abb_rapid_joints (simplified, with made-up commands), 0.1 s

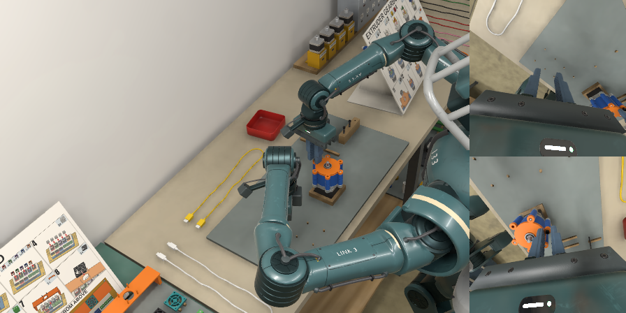R joints 109 8 -107 83 -69 79 165, 461 22 129, -1 0 -100, 100 -9 -1, 14. L joints 116 65 -108 121 -78 89 -90, 376 265 144, 0 0 -100, 57 -82 0, 29. Torso joints 379. Base. Camera -209 940 1193, 54 -50 -68, -74 -66 -10
T_ROB_R: MoveAbsJ [108.6,7.5,-106.7,82.6,-69.2,79.2,165.3], v10, fine, tool0;
T_ROB_R: g_MoveTo 13.7;
T_ROB_L: MoveAbsJ [115.6,64.6,-108.0,121.5,-78.0,88.9,-90.1], v10, fine, tool0;
T_ROB_L: g_MoveTo 29.1;
Set_torso [378.7];
Set_base [0.0,0.0,0.0];

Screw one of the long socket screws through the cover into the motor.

T_ROB_R: MoveAbsJ [108.7,7.5,-106.7,82.6,-69.1,79.1,166.3], v10, fine, tool0;
T_ROB_R: g_MoveTo 21.7;
